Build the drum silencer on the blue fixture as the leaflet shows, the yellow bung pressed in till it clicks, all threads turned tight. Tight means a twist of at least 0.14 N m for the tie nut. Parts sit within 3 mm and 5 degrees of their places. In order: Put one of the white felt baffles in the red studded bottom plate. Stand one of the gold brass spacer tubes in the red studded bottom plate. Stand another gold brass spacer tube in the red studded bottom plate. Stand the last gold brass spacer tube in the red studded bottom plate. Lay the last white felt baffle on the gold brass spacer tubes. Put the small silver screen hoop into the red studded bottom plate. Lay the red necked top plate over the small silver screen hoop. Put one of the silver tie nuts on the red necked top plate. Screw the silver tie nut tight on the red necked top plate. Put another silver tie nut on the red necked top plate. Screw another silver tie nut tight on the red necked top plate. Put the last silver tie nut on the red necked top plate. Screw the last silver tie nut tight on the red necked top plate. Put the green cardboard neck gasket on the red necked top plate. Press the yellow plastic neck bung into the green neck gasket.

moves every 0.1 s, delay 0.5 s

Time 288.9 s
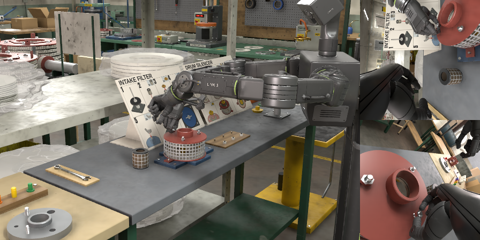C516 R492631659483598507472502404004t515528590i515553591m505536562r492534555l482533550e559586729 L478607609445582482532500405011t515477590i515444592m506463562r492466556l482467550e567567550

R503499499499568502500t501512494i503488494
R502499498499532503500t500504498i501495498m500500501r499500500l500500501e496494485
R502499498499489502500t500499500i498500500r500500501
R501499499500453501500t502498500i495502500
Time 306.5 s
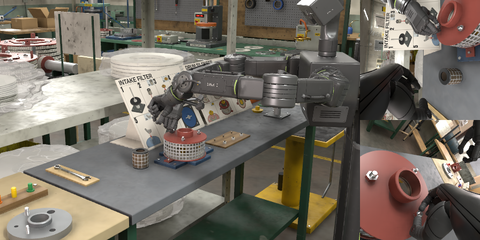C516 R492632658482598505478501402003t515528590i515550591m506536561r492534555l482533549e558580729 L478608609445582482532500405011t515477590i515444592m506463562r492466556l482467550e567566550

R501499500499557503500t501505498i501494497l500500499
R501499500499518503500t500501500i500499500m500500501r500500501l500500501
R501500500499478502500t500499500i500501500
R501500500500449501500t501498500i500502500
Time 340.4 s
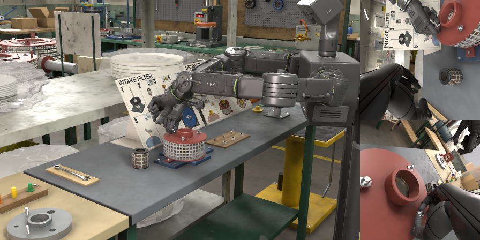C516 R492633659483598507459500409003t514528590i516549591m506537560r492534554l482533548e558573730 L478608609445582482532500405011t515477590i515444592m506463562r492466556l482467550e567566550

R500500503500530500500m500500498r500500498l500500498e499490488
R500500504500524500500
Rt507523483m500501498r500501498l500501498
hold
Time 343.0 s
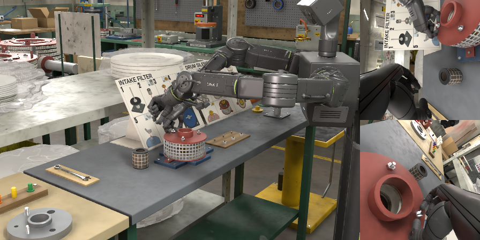C516 R492632659489598515421500439011t514522590i514557592m506536562r492534554l482533547e558564725 L478608609445582482532500405011t515477590i515444592m506463562r492466556l482467550e567566550

R502489501
R502479501
R501469501
R502467500
R501474500
hold
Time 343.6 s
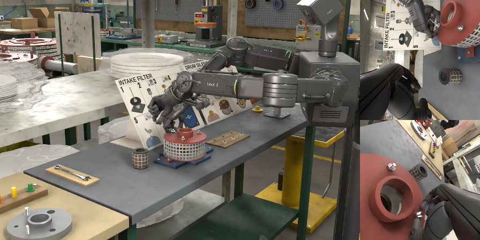C516 R493632659489598515421500439011t514523590i514556592m506536562r492534556l483533550e558564725 L478608609445582482532500405011t515477590i515444592m506463562r492466556l482467550e567566550

hold
hold
hold
hold
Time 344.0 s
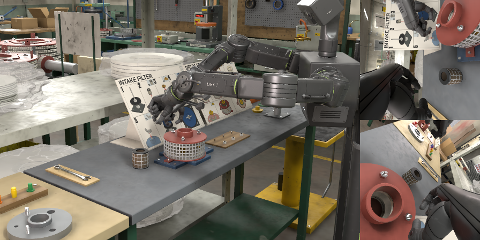C516 R493624659488598514421500439011t514523590i514556592m506536562r492534556l483533550e559561726 L478608609445582482532500405011t515477590i515444592m506463562r492466556l482467550e567566550

Rt501500501i500501502
Rt501495507i499508508
Rt500483513i498520513
Rt500474512i499526510
Rt499475506i500522503
Rt498483500i501512499
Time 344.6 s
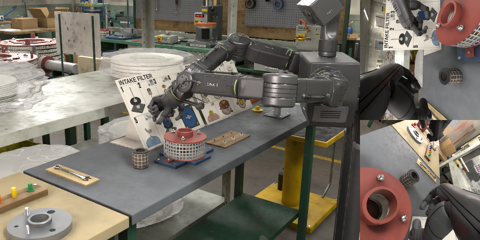C516 R493621659489598515421500439011t514523590i514556592m506536562r492534556l483533550e560559726 L478608609445582482532500405011t515477590i515444592m506463562r492466556l482467550e567566550

hold
hold
hold
hold
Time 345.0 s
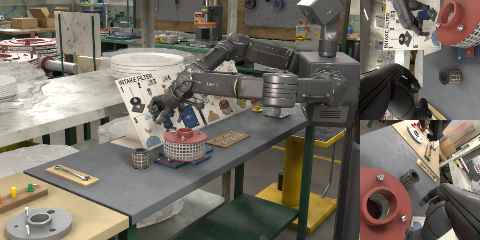C516 R493621659489598515421500439037t515507604i512577605m506536562r492534556l483533550e560559726 L478608609445582482532500405011t515477590i515444592m506463562r492466556l482467550e567566550

R501496513501501501500
R501493527
R502489546501502502500
R503487560501503503500e518491544
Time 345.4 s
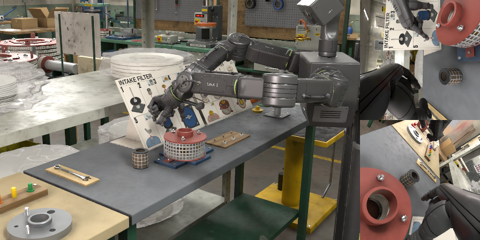C516 R493621659489598515421500439060t513490603i513587604m506536562r492534556l483533550e560559726 L478608609445582482532500405011t515477590i515444592m506463562r492466556l482467550e567566550

R506485569501504503500e523489549
R508484574501504503500e528488551
R511483575502505503500e531493552
R513483575502505503500e535494551
R516483575502505503500e538496549
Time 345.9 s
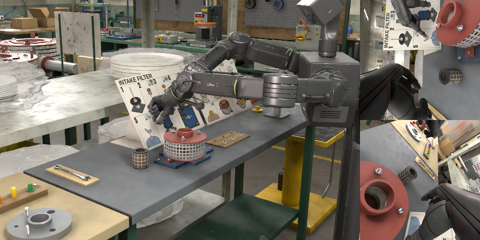C516 R492620665488598516420500440060t513490603i513587604m506536562r492534556l483533550e561558730 L478608609445582482532500405011t515477590i515444592m506463562r492466556l482467550e567566550

R518483575502504503500
R521482575503505503500
R524482574503505503500
R526482573503505503500e549504540
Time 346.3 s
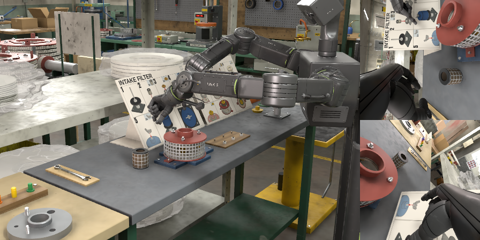C516 R494615686485597517418497443060t513490603i513587604m506536562r492534556l483533550e569555746 L478608609445582482532500405011t515477590i515444592m506463562r492466556l482467550e567566550

R528481572503505503500e550506536
R530481571504505502500e552508533
R532481569504505502500e552512530
R534481568504505502500e553516527
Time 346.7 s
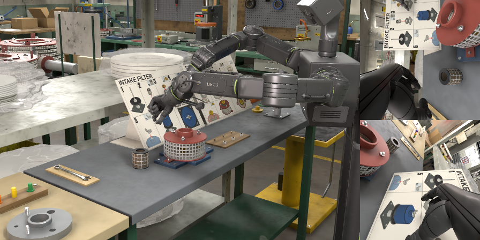C516 R498610709482596520415495447060t513490603i513587604m506536562r492534556l483533550e581554762 L478608609445582482532500405011t515477590i515444592m506463562r492466556l482467550e567566550

R535481568504505502500e553520524
R537482567504505502500e552523520
R538482566504506502500e549525516
R540483565504506502500
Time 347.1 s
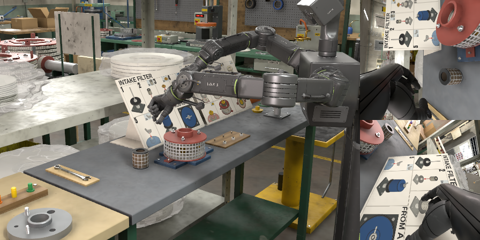C516 R506604731479595523413493451060t513490603i513587604m506536562r492534556l483533550e597556774 L478608609445582482532500405011t515477590i515444592m506463562r492466556l482467550e567566550

R541483565505506502500
R543485564505506501500
R545486564505506501500
R547489563505506500500
